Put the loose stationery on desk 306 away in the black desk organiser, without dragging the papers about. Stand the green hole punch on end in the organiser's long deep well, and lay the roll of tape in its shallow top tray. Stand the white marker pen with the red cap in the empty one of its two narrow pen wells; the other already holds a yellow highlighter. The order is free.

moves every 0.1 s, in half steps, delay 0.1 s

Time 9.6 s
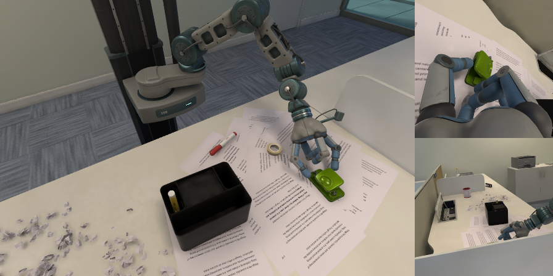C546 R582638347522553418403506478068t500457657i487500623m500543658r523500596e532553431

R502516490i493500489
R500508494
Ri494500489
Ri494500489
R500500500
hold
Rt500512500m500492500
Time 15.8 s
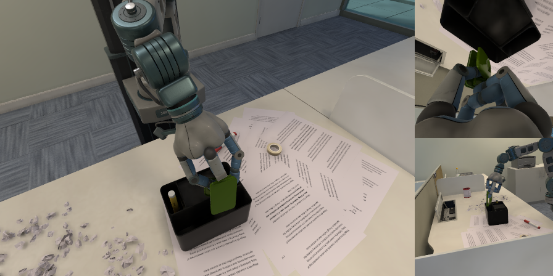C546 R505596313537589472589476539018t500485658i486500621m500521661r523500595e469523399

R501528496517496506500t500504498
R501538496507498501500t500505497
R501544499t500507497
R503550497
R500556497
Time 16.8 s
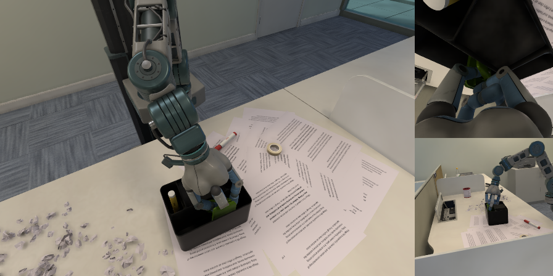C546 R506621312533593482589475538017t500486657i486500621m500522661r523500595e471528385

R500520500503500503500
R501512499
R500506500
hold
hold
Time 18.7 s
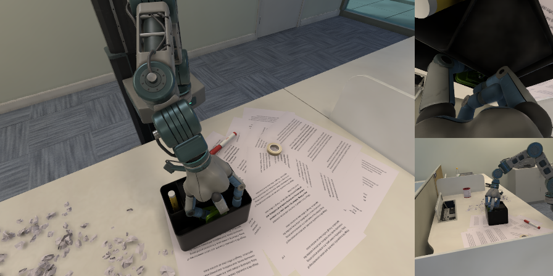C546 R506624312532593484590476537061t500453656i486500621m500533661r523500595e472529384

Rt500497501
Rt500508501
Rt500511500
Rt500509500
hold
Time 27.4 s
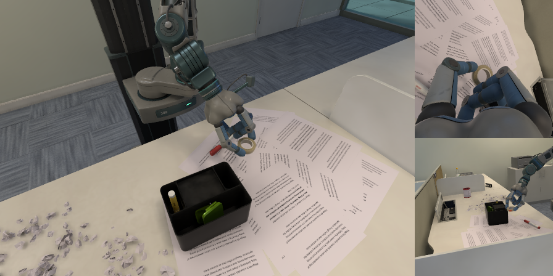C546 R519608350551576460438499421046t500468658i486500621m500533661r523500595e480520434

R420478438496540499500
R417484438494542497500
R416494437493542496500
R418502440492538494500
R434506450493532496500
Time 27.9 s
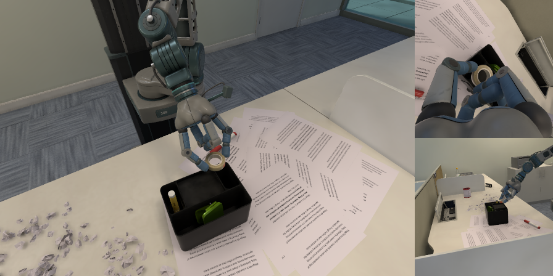C546 R497605333535572440414499449046t500468658i486500621m500533661r523500595e479520431

R454506464496524496500
R476502481497512497500
hold
hold
R501500501499500501500
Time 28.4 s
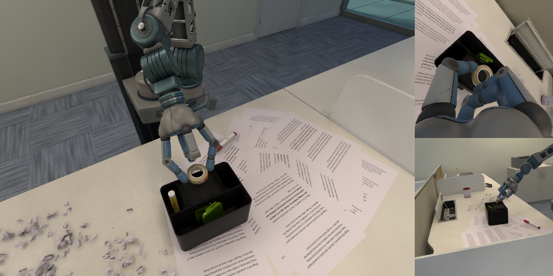C546 R491606328530570435409500458046t500468658i486500621m500533661r523500595e478520428

hold
hold
R501518501
R501534501
R503542500501500499500
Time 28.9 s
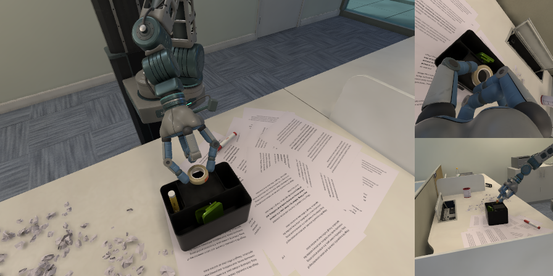C546 R491609328529570435409499458046t500468658i486500621m500533661r523500595e478521426

R500540500
R500534500e499510479
R500528500
R501518504
R499512499
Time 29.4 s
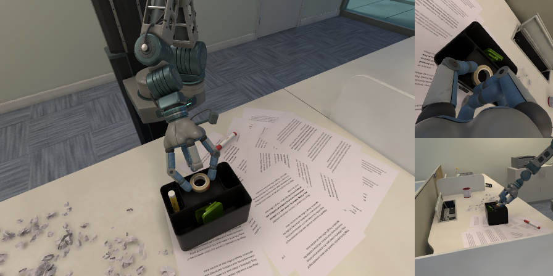C546 R491617328530570435409500458046t500468658i486500621m500533661r523500595e477522421

hold
hold
hold
Rt500490500m500503500
Rt500488499m500505500
Rt500489498m500507500
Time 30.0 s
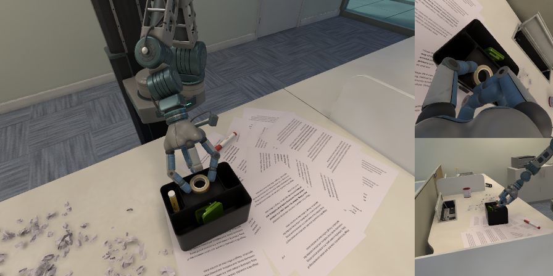C546 R491618328530570435409500458052t500464658i486500621m500534661r523500595e476522420

Rt500495499m500504499
Rt500500501m500501498
R500500500t500504503m500499499
Rt500507503m500499499
Rt500507502m500499500
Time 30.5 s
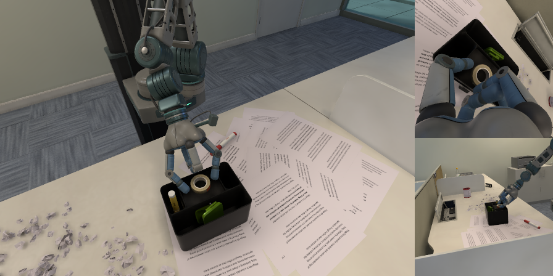C546 R491618328530570435409500458061t500459658i486500621m500538660r523500595e476522420

Rt500501500m500500499
Rt500498498
hold
Rt500498499m500501499
hold
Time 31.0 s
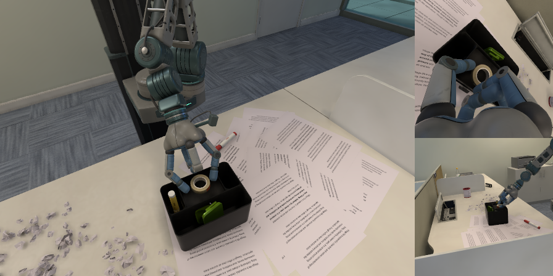C546 R491618328530570435409500458058t500462657i486500621m500538658r523500595e476522420

R500492500
R500480500
R500466500503494503500
R500456500504486507500
R500454506507474513500
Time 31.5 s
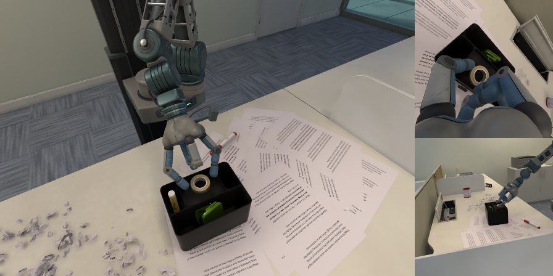C546 R491613328531571437410499456059t500461657i486500621m500539658r523500595e477522423

R503454514511460517500
R503466525514452520500
R504484535514448520500
R507498544513446516500
R508510545513446513500
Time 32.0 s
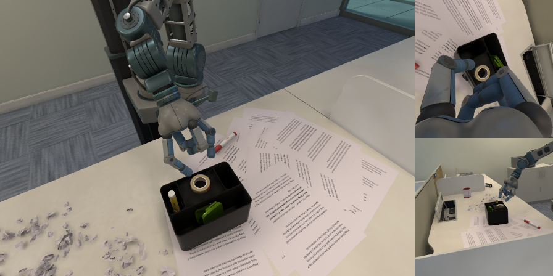C546 R492605336539583461438492422059t500461657i486500621m500539658r523500595e476521424

R507516544513446510500
R507522541510444507500
R505524540510444504500
R508526540510444502500
R507526538508444500500
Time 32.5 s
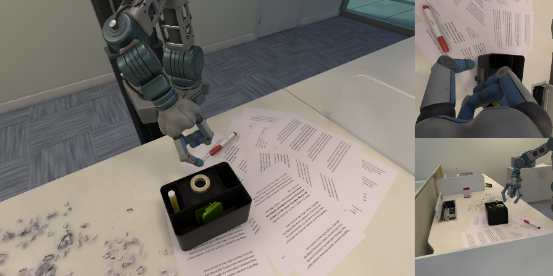C546 R494611348546588490484497401059t500461657i486500621m500539658r523500595e472522415

R507528538509446497500
R505530537510446496500
R507532535510446493500e486524446
R505532534509446489500
R507534535509446486500
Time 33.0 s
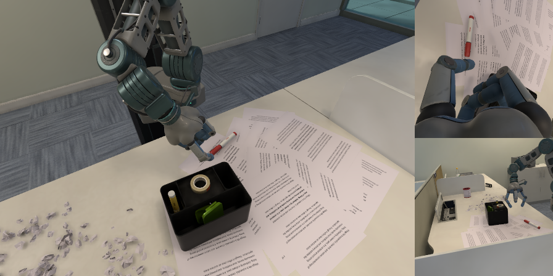C546 R496618358548586518529504404059t500461657i486500621m500539658r523500595e469525404

R505534531507448485500
R507536533507448482500
R507536533507456482500
R505536531507466485500
R505528526504478490500
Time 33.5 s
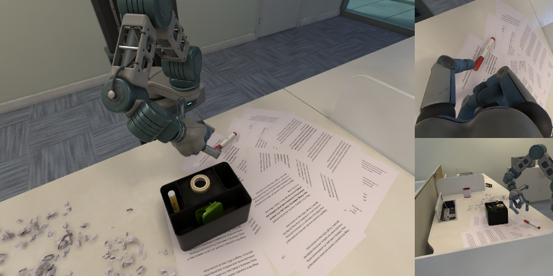C546 R497628368547575546570501428059t500461657i486500621m500539658r523500595e465534387

R503514514
hold
hold
hold
R506514506
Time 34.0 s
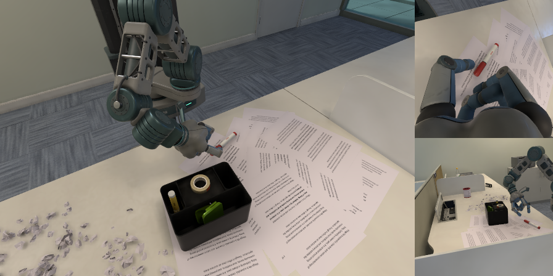C546 R498629370546574549573500431059t500461657i486500621m500539658r523500595e466535387

R508530511
R511538514
R511538511
R508534509
R506530506
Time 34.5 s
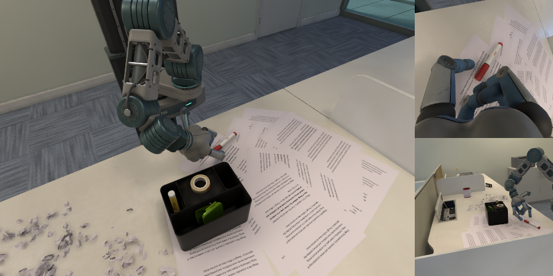C546 R500638373546574549573500431059t500461657i486500621m500539658r523500595e467538385

R504522504497500500500
R503514503
hold
R500502500
hold
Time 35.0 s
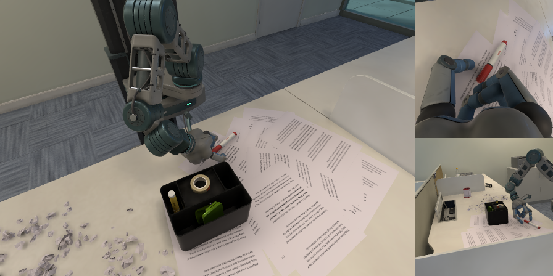C546 R501642374546575548573500431059t500461657i486500621m500539658r523500595e468540385

hold
hold
R500500500
R501502499
hold
hold
R500500500
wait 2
Rt500508503m500494501
hold
Rt500508502m500494501
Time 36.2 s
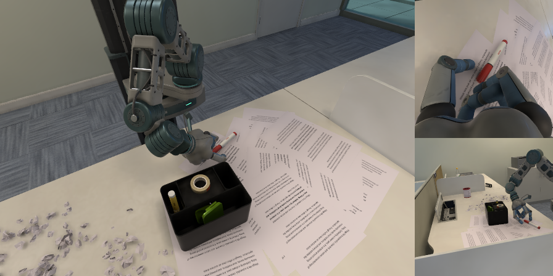C546 R501642373546575548573500431056t500463658i486500621m500538658r523500595e468540385

R501502499500500500500t500508502m500494501
Rt500509501m500494501
Rt500511500m500494501
Rt500517496m500493500
Rt500522491m500491499
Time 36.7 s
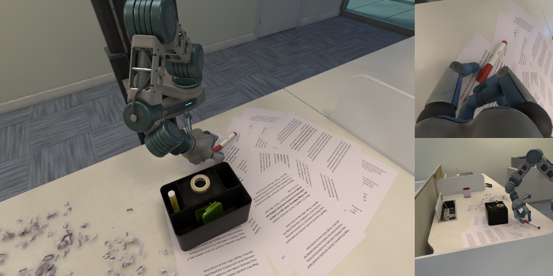C546 R501642374546574549573501431032t500477662i486500621m500527660r523500595e468540384

Rt500520489m500490498
Rt500507493m500490497
Rt500498497m500489497
Rt500490500
Rt500485504
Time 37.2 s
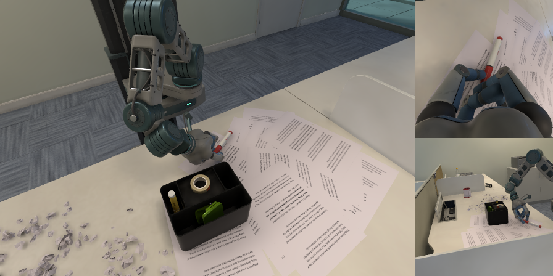C546 R501642373546575548573499431014t500490653i486500621m500522660r523500595e468540385

R499496501t500483507
R500486500t500492506m500494498
R501468499494498503500t500502502
R501452499484498504500t500509498
R501462499486498503500t500509497
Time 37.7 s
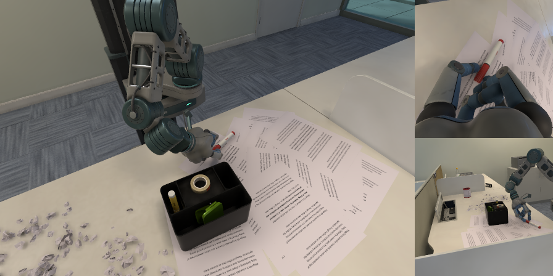C546 R501637373545577546573499432017t500476660i486500621m500512657r523500595e470535390

hold
Rt500503499
R500500500
Rt500496500m500499498
Rt500490500m500506500
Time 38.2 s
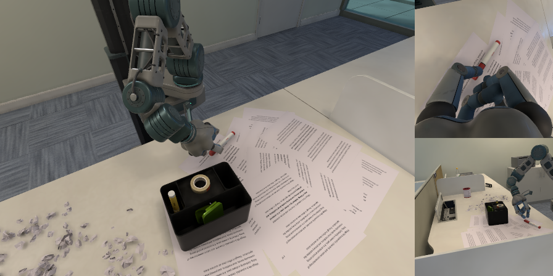C546 R501634373544579543573496432009t500484657i486500621m500511657r523500595e470534392

Rt500489500m500506500
Rt500492500m500506500
Rm500506500
Rm500507500
Rm500508501
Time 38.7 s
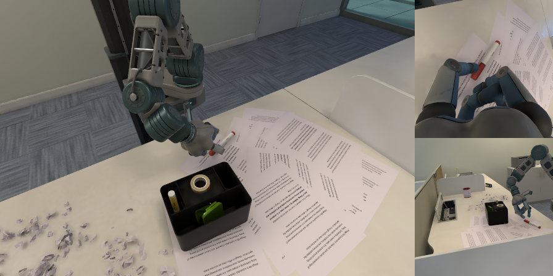C546 R501634373544579543573496432027t500472657i486500621m500518656r523500595e470534392

Rm500508501
Rm500506501
hold
hold
R500510500503500500500
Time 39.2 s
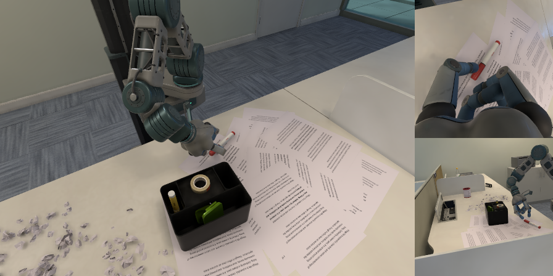C546 R501634373544579543573496432038t500471657i486500621m500528657r523500595e470534392

R499518501506500500500
R499522501507502499500
R497522503507502499500
R497522503507502499500
R499520501506500497500
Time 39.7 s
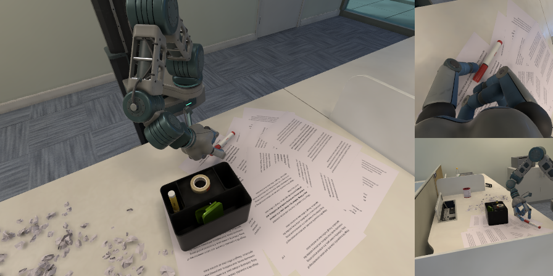C546 R501639373545576547573499432038t500471657i486500621m500528657r523500595e468538387

R499516501504500499500
R499512501
hold
R500502500
hold
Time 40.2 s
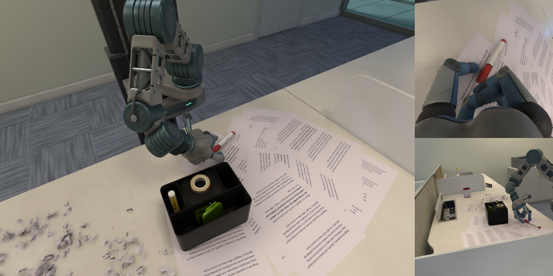C546 R501642374546575549573500431038t500471657i486500621m500528657r523500595e468540384

hold
Rt500510501m500494501
hold
Rt500510500m500494501
Rt500511498m500494500
Rt500507498m500493499
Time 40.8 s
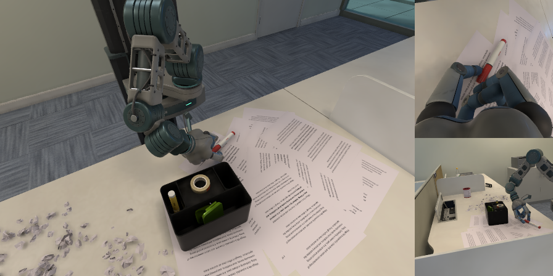C546 R501642374546575549573500431019t500484658i486500621m500522658r523500595e468540384

Rt500501499m500494500
Rt500497500m500494500
Rt500496500m500493499
Rt500496500m500493498
Rt500498500m500494498
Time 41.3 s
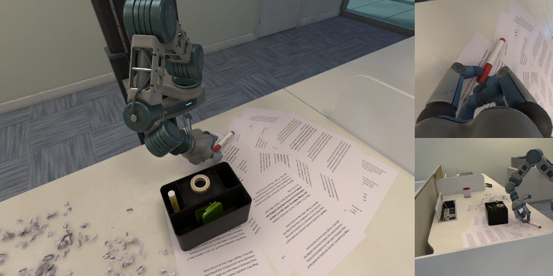C546 R501642374546575548573500431016t500481658i486500621m500516659r523500595e468540384

Rt500502500m500495499
Rt500506499m500495499
Rt500510498
Rt500512497m500487493
Rt500513496
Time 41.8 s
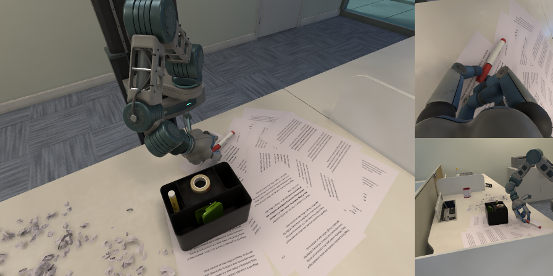C546 R501642374546575549573500431013t500483659i486500621m500514659r523500595e468539384

Rt500513494
Rt500513492
Rt500510493
Rt500507494
hold
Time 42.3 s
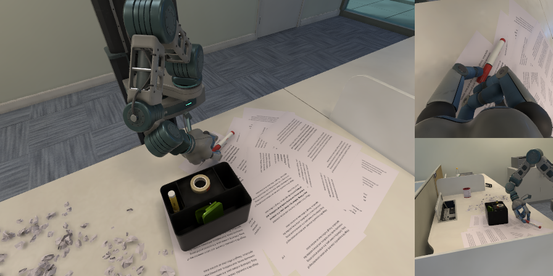C546 R501642374546575549573500431012t500484657i486500621m500515659r523500595e468540384

hold
hold
hold
R500492500
R500478500497500500500
R501458499489498503500
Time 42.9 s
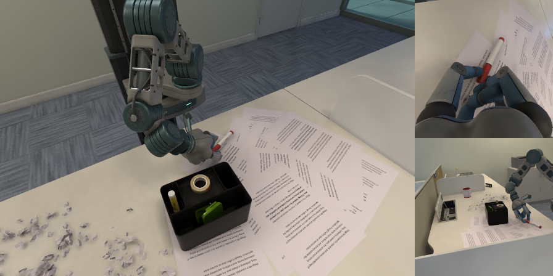C546 R501641374546575548573500431012t500484657i486500621m500515659r523500595e468538386

R501440496479498507500
R503426492463496511500
R504420487453494515500
R509418483449492517500
R510420476449490519500
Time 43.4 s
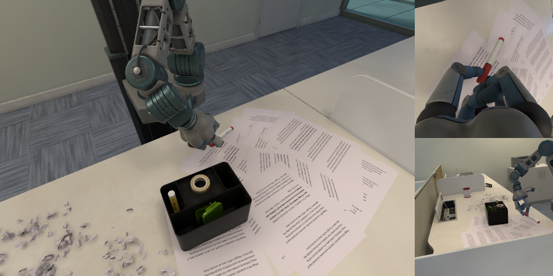C546 R501624371537590525576487436012t500484657i486500621m500515659r523500595e477524414

R509422472449490522500
R510424470450490524500
R512426466452490525500
R512426463452490528500
R513428462452492531500
